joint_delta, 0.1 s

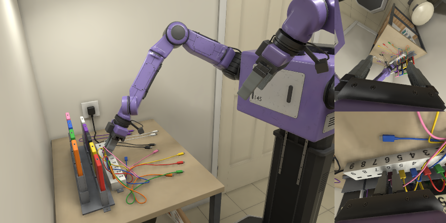R joints 126 23 5 91 -79 -10 65, 635 -351 835, 54 -5 -84, 8 100 0, 15. L joints 153 61 68 129 -21 -81 18, 346 99 1158, 17 -48 -86, 94 34 0, 94. Torso joints 710. Base. Camera 835 520 1343, -45 -81 -37, -87 50 -3

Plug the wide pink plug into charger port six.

R478506511486507495488485 L496494499494500502497500 B500500500
